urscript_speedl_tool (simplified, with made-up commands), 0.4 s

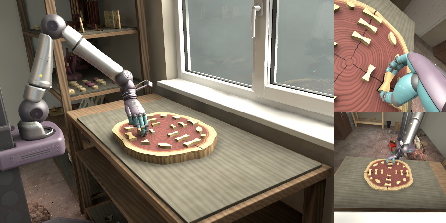R -143 510 1309, 1 100 1, 41 0 -91, 43, tips 14 16 124, 23 74 125, 6 73 125, -10 43 56, -22 42 51. Base. Camera 582, -2 31 95, 100 6 0

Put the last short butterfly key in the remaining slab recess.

speedl(in_tool([0.001, -0.001, 0.021, 0.00, 0.00, 0.01]), a=5)
rq_move(182)
set_thumb([0.000, 0.000, 0.000])
set_index([0.000, 0.000, 0.000])
set_middle([0.000, 0.000, 0.000])
set_ring([0.000, 0.000, 0.000])
set_little([0.000, 0.000, 0.000])
set_base([0.000, 0.000, 0.000])
